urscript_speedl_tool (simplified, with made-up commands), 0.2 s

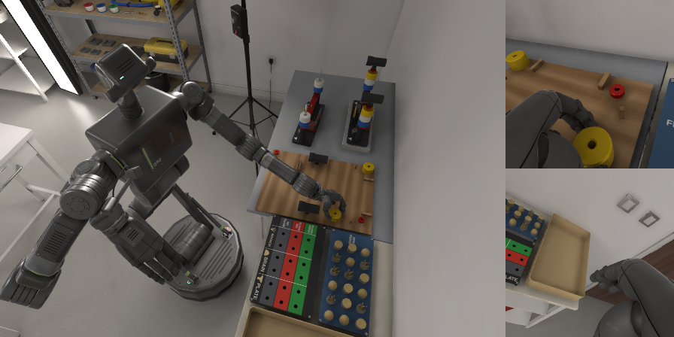R -254 677 273, 0 100 0, 84 0 -54, 96, tips 15 -12 123, 21 106 124, 4 106 125, -13 107 122, -28 104 102. L 285 1095 601, 21 90 -37, -87 0 -49, 38, tips 16 -19 124, 24 -73 125, 6 -72 125, -9 -40 59, -21 -40 53. Base. Camera 1126, -4 79 61, 100 5 0

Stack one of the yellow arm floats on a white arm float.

right: speedl(in_tool([0.000, 0.000, 0.000, 0.00, 0.00, 0.00]), a=5)
right: rq_move(0)
right: set_thumb([0.000, 0.000, 0.000])
right: set_index([0.000, 0.000, 0.000])
right: set_middle([0.000, 0.000, 0.000])
right: set_ring([0.000, 0.000, 0.000])
right: set_little([0.000, 0.000, 0.000])
left: speedl(in_tool([0.003, 0.000, -0.012, 0.00, 0.00, 0.00]), a=5)
left: rq_move(193)
left: set_thumb([0.000, 0.000, 0.000])
left: set_index([0.000, 0.000, 0.000])
left: set_middle([0.000, 0.000, 0.000])
left: set_ring([-0.004, -0.004, -0.010])
left: set_little([-0.002, -0.005, -0.004])
set_base([0.000, 0.000, 0.00])
